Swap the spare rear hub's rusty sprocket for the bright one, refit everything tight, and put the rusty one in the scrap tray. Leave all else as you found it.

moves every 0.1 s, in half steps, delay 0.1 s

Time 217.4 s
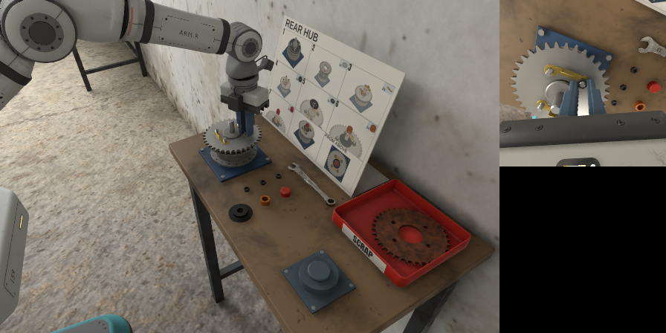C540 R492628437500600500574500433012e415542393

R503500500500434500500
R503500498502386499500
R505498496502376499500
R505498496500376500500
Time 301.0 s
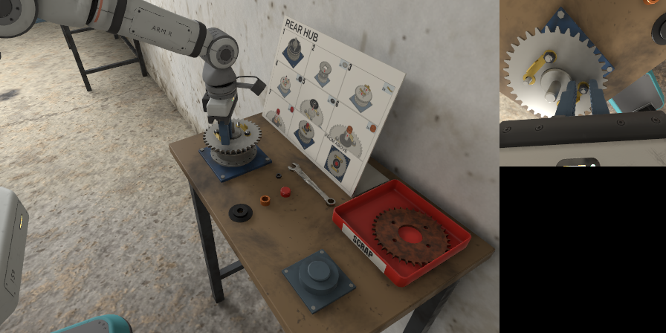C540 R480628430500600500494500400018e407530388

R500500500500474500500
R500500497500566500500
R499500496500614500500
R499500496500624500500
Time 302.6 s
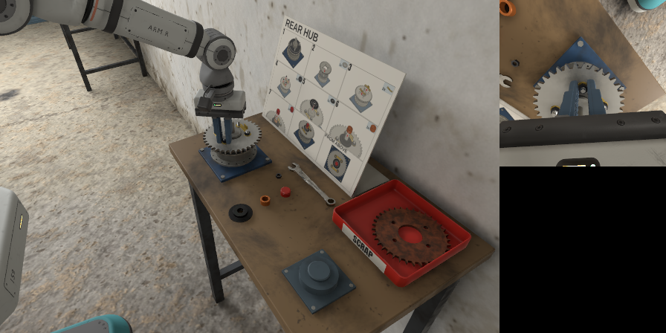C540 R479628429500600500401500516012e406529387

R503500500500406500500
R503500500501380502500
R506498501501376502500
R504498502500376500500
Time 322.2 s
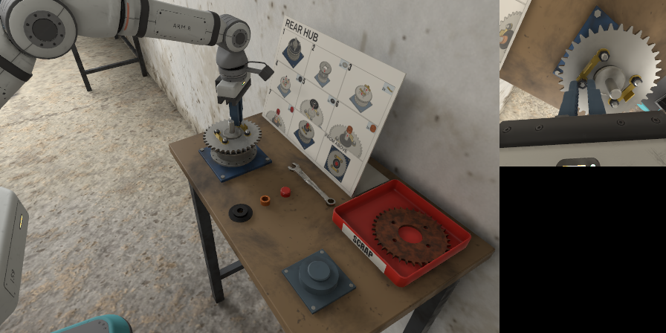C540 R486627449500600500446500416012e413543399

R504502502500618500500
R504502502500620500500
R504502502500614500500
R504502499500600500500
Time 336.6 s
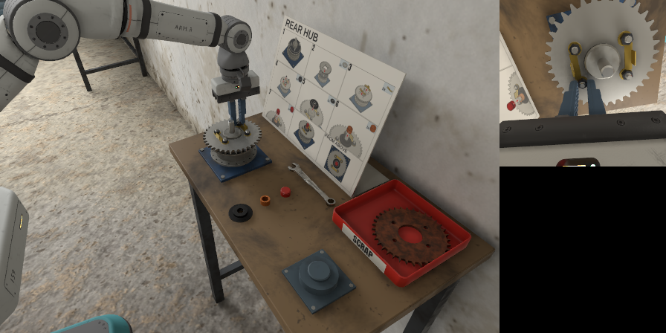C540 R487628450500600500402500483012e413544399

R503498500500576500500
R502498499500530500500
hold
hold
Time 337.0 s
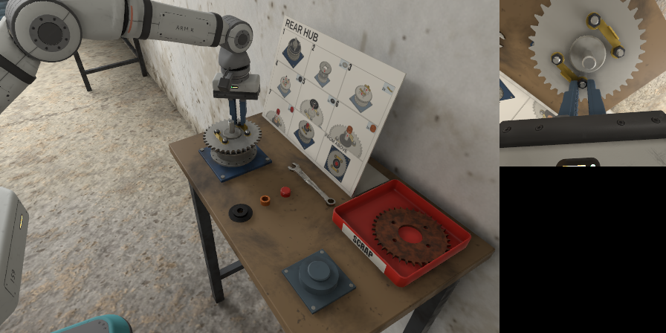C540 R487628450500600500401500517012e414544399

R499498498500450500510
R497498500500400500506
R496498498502376499500
R493500498500374500500
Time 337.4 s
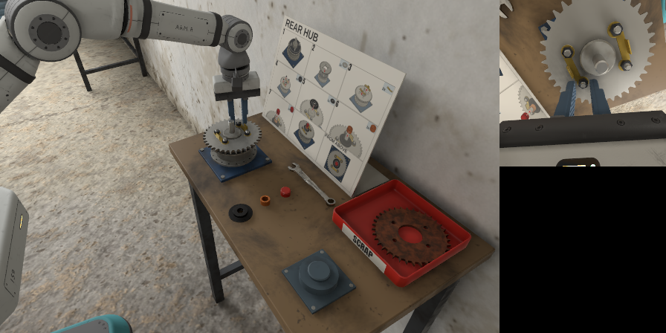C540 R487628450500600500408500461022e413544399

R495500496500376500500
R496500498500376500500
R498500497501376502500
R498500494500376500500
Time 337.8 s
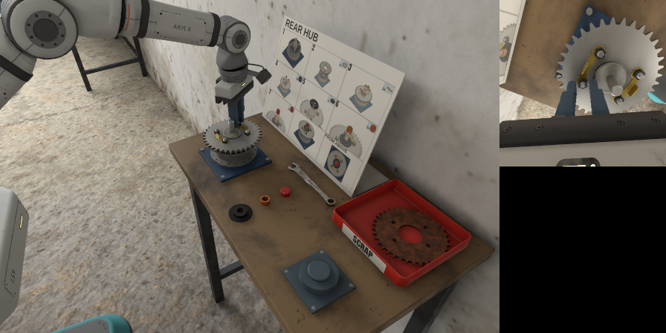C540 R486628449500600500472500404018e413543399

R501500494500376500500
R501500494500392500491
R502500499500474500500
R500498503500566500500
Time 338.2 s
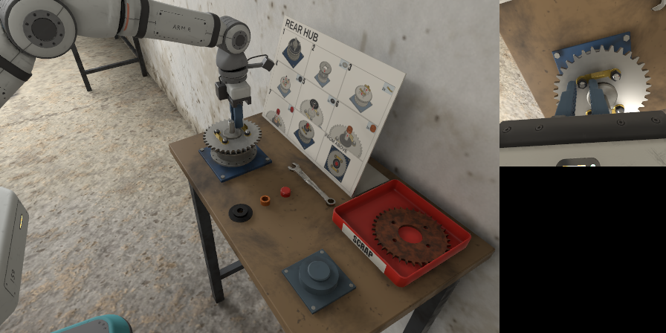C540 R486628448500600500534500406018e413542398

R499498506500614500500
R501498504500624500500
R501498504500624500500
R501498504500624500497
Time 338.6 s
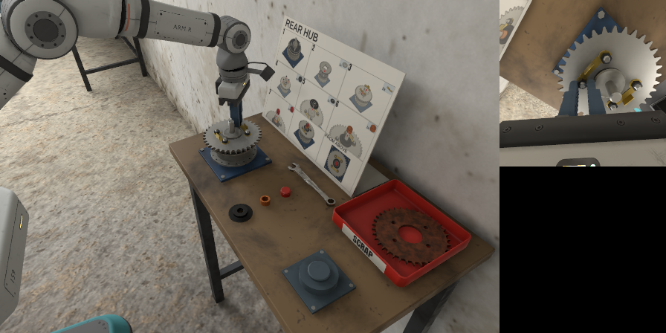C540 R486628449500600500451500413012e413543399

R502498503500624500497
R502498503499624498497
R504498502499624498500
R504498502500608500510
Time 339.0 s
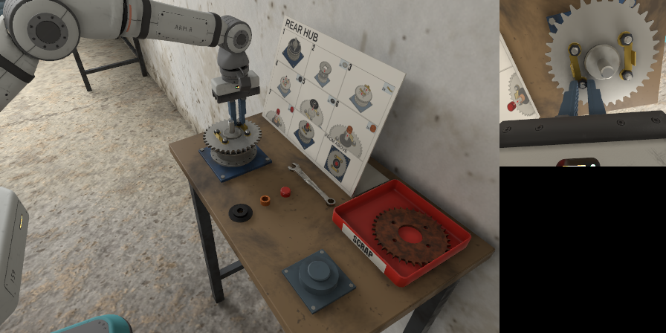C540 R487628450500600500404500472012e413544399

R501498502500526500506
R497500500500434500500
R496500498500386500500
R495500496502376499500
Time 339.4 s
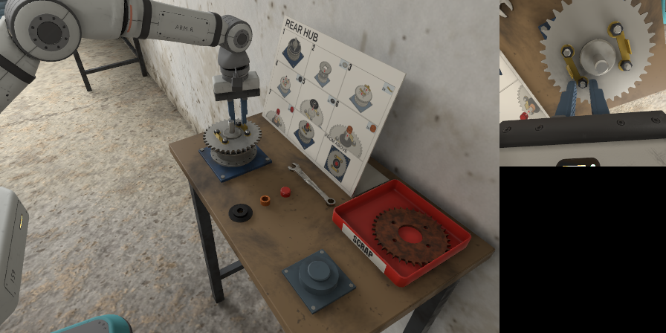C540 R487628450500600500408500461018e413544399

R495500496501376502500
R495500496501376502500
R499500496500376500500
R498498494500376500500
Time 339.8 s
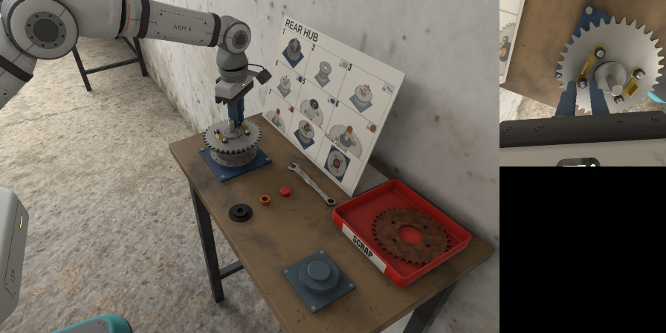C540 R486628449500600500472500404018e413543399

R501498494500376500500
R502500496500392500491
R500500500500474500500
R500500503500566500500
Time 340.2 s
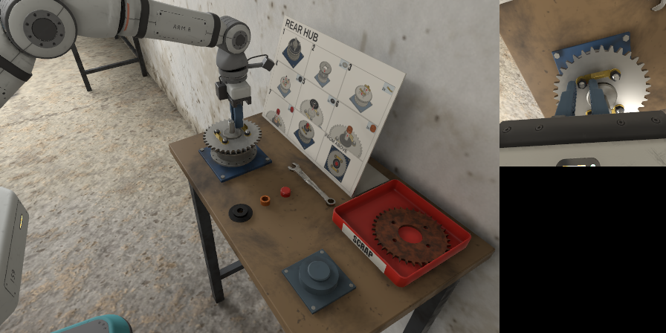C540 R486628448500600500534500406015e413542398

R499498506500614500500
R501498504500624500500
R501498504500624500500
R502498503500624500496
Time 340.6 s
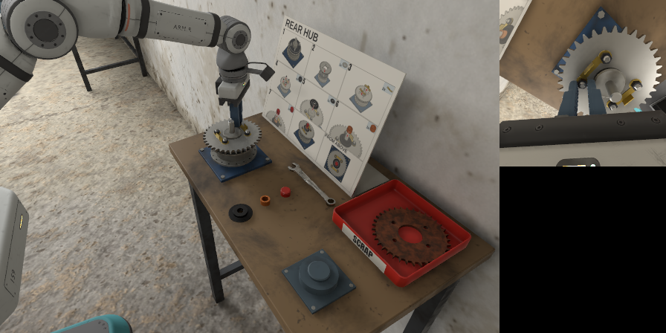C540 R486628449500600500461500408013e413543399

R502498503499624498500
R502498503499624498500
R504498502500624500500
R504498502500608500510
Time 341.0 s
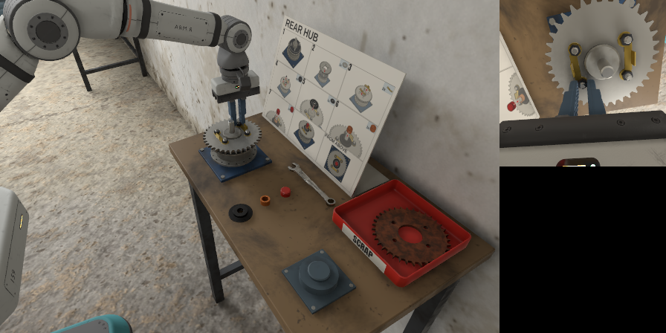C540 R487628450500600500404500472012e413544399

R501498502500526500506
R498498501502434499500
R496500498502386499500
R495500496500376500500
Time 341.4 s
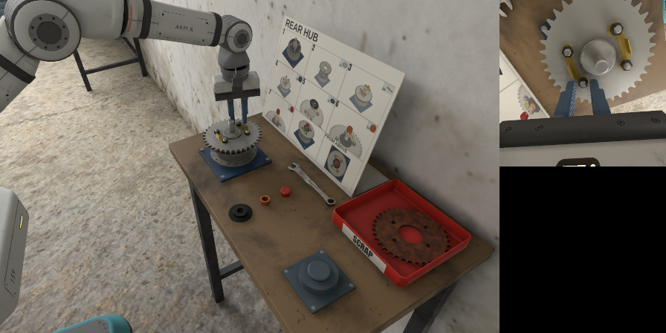C540 R487628450500600500408500461018e413544399

R495500496500376500500
R495500496500376500500
R496500495500376500500
R499500496500376500500
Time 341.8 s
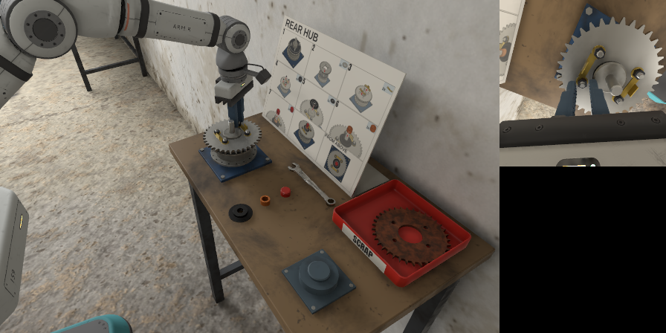C540 R486628449500600500472500404018e412542399

R501498494500376500500
R502498496500392500491
R502500499500474500500
R500500503500566500500
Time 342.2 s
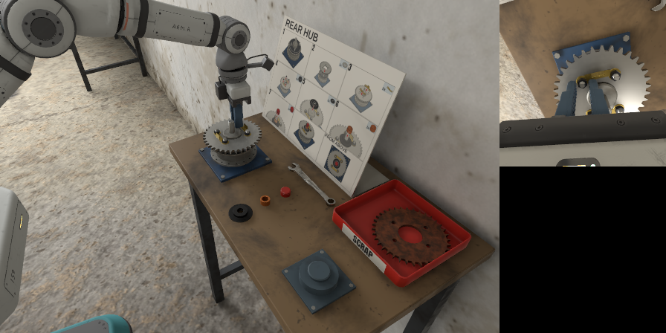C540 R486628448501600500538500408015e412542398

R498500504500614500500
R501500504500624500500
R501500504500624500497
R501500504500624500497
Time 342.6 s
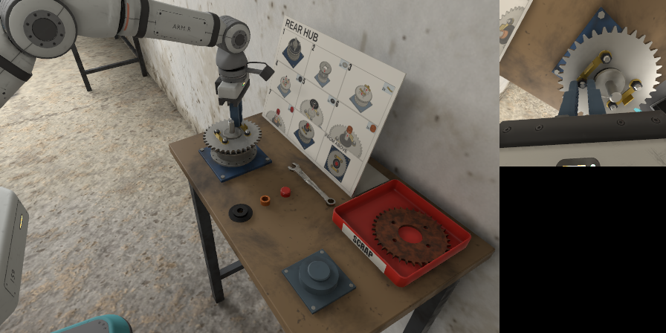C540 R486628449500600500462500408012e413543398

R502500503500624500497
R504500502500624500497
R504500502500624500500
R504500502500608500510
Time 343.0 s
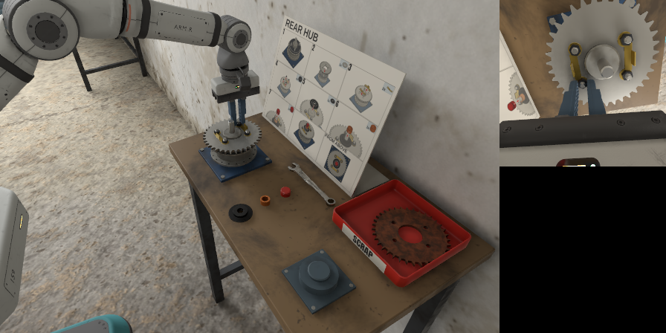C540 R487628450500600500404500472012e413544399

R501500502500526500506
R498500501500436500500
R496500498500386500500
R495498496500376500500
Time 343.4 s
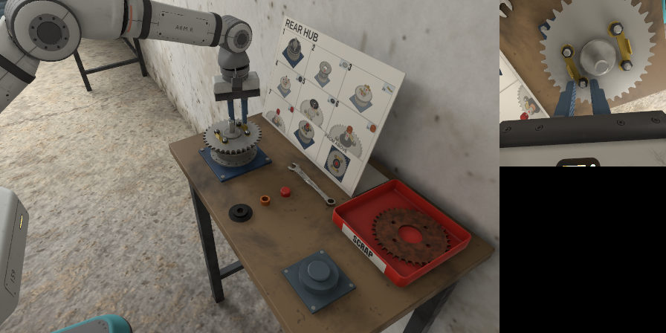C540 R487628450500600500404500472018e413544399

R495498496501376502500
R496500498501376502500
R498500494500376500500
R498500494500376500500
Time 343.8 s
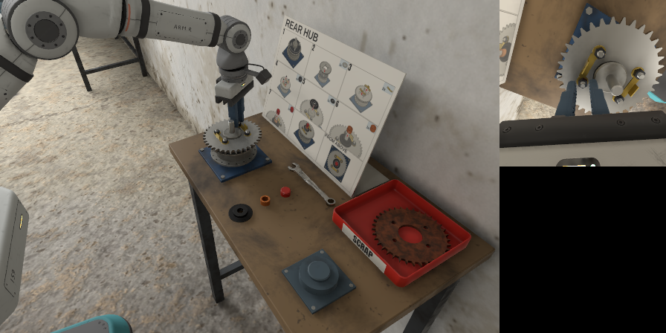C540 R486628449500600500462500408018e413543399

R499498496500376500500
R502498496500392500491
R502498499500474500500
R500500503500564500500
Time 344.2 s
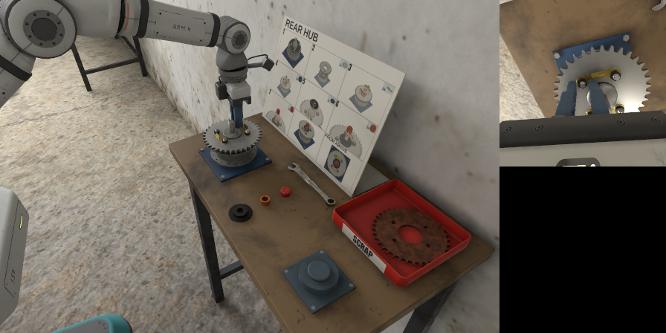C540 R486628448500600500538500407017e413542398

R500500503500614500500
R501500504500624500500
R501500504500624500497
R502500503500624500497
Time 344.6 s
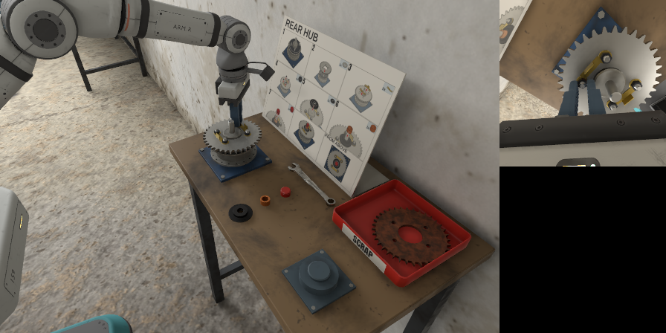C540 R486628449500600500452500412012e413543399

R502500503500624500497
R504500502500624500500
R504500502499626498497
R504500502499618498497
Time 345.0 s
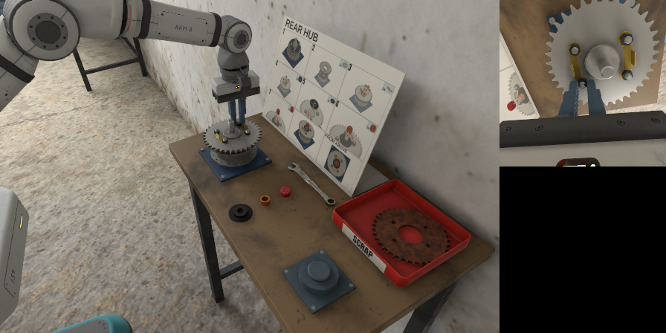C540 R487628450500600500401500483012e413544399

R503500500500574500500
R501500502500528500500
hold
hold
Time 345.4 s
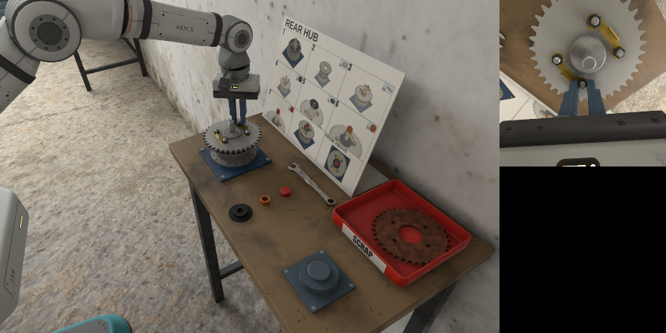C540 R487628450500600500401500516012e414544399

R498500501502450499506
R497500500502400499500
R497500500500378500500
R496500498500376500500
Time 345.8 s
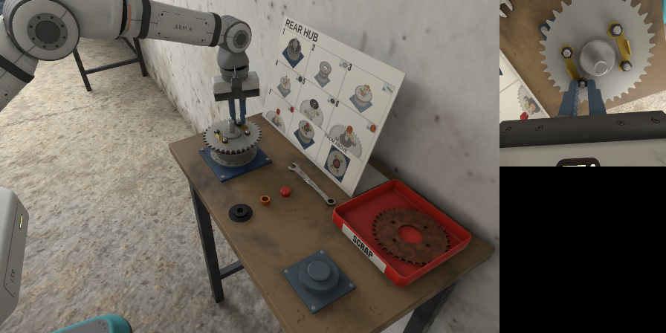C540 R487628450501600500404501472018e413544399

R495498496501376502500
R496498495501376502500
R498500494500376500500
R499500496500376500500
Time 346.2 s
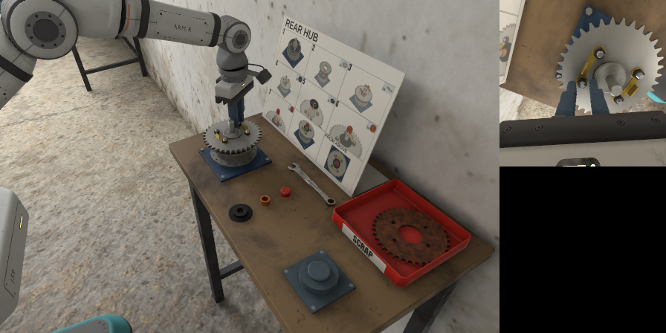C540 R486628449500600500472500404018e413543398

R499500496500376500500
R502500496500390500491
R499498498500466500500
R500498503500550500500
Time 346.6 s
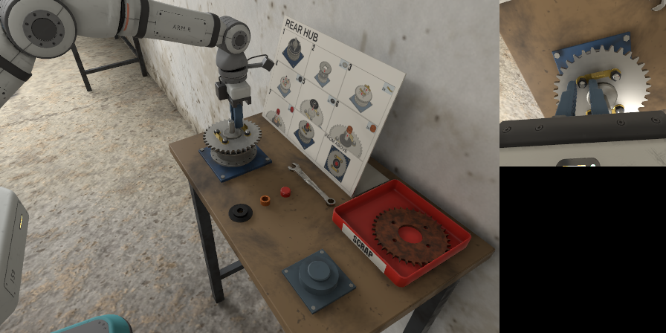C540 R486628448500600500539500408014e413542398

R500498503500596500500
R500498503500598500500
R500498503500562500496
R500498500500524500504
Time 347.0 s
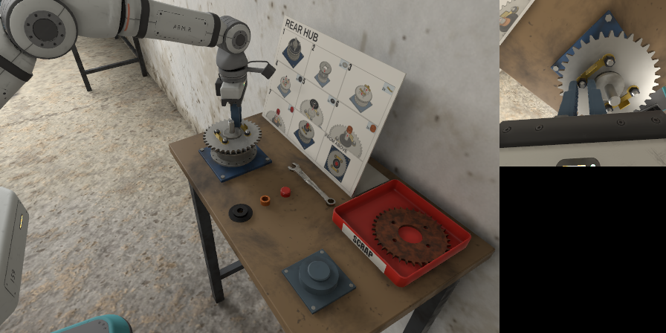C540 R486628449500600500477500403014e413543399

R500498500
hold
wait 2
R499498498500458500510
R500498497500428500496
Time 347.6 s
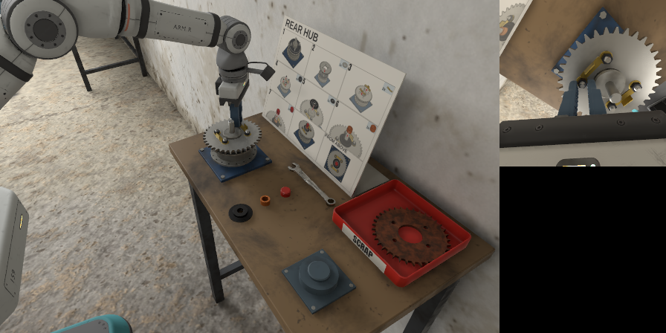C540 R486628449500600500478500403013e413543398

R500498500500480500500
R498500501500550500500
R498502501500556500500
hold
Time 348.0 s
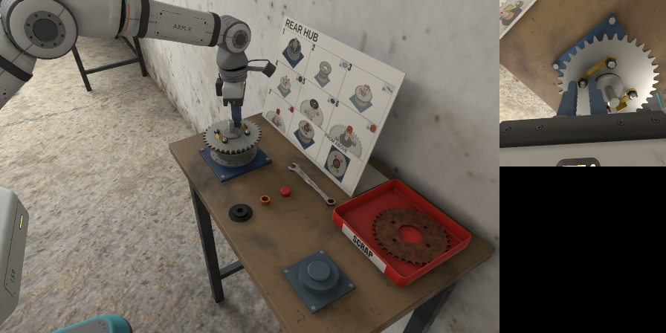C540 R486628449500600500480500402013e413543398

R500500500
hold
R500500500500500500510
R500500500500510500506
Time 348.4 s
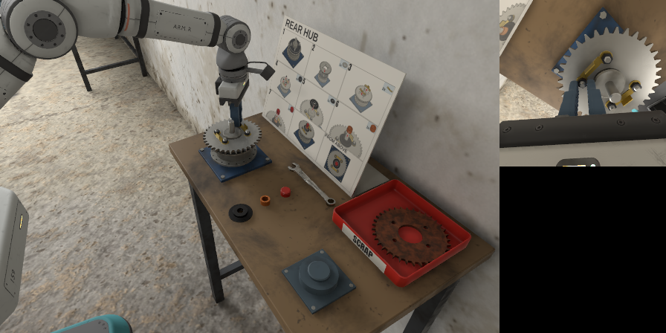C540 R486628449500600500475500403012e413543399

R501500502500524500500
R501500502500548500500
R501500502500572500500
R501500502500586500500
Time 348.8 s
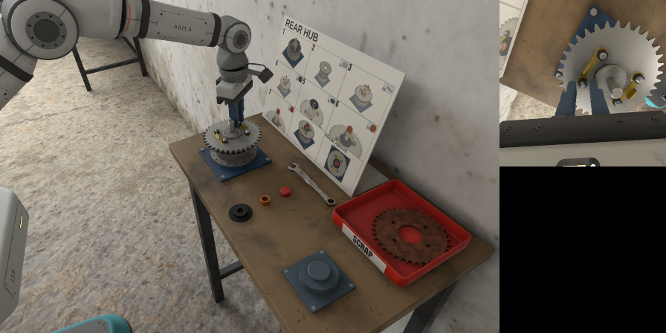C540 R486628449500600500446500416018e413543399

R502500503499588498500
R502502503499582498500
R501504504500574500500
R501504502500550500500
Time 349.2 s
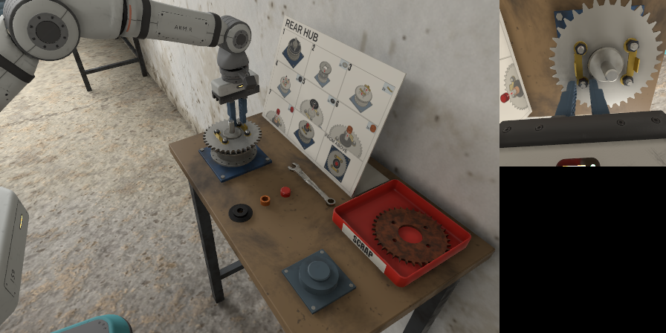C540 R487628450500600500411500455018e413544399

R500502500500518500482
R500500500500502500500
R500500500500502500500
R500500500500504500500
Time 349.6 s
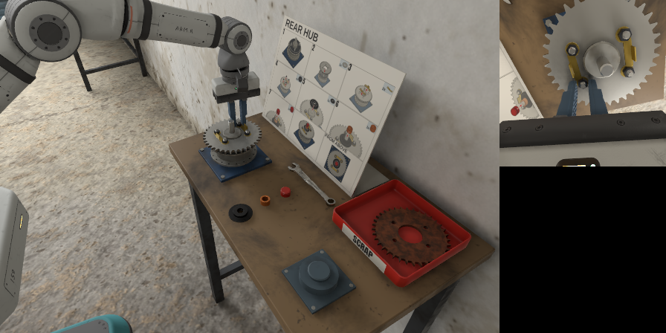C540 R487629450500600500405500469013e413544399

hold
R503500500500516500500
R503500500500538500500
R503500500500552500500
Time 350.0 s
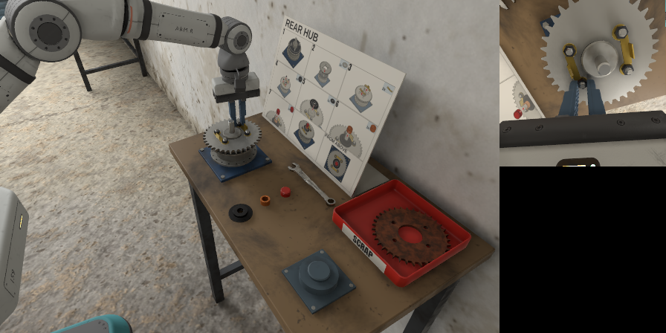C540 R487629450500600500402500483012e414545399

R503500500500556500500
R504500499500556500500
R504500499500556500500
R503500500500540500500
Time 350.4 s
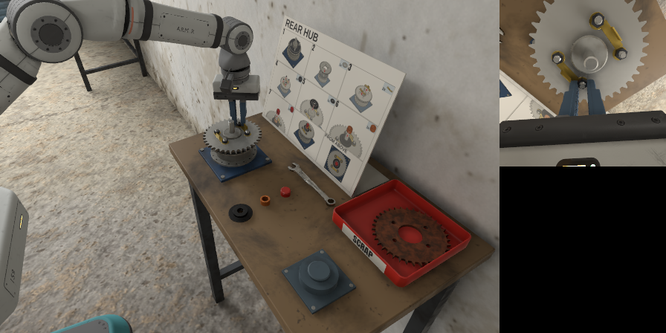C540 R487629450500600500401500517012e414545399

R503500500499520498500
hold
hold
R503500500502498499510
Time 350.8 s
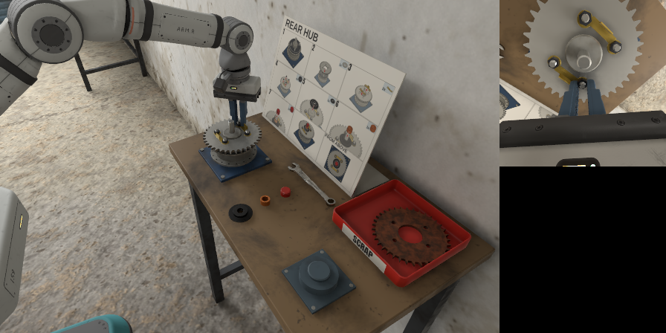C540 R487629450500600500404500529012e414545399

R503496500502494499506
R502480499500494500500
R499460496500490500525
R499446481500464500500
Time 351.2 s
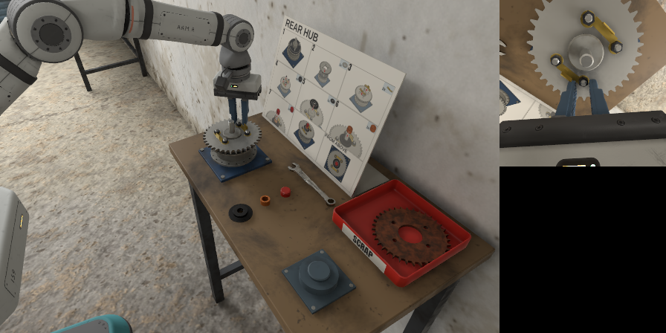C540 R488625450500600500403500524018e413544399

R500446463500432500500
R501460454500412500500
R500472453500404500500
R500482453500402500500
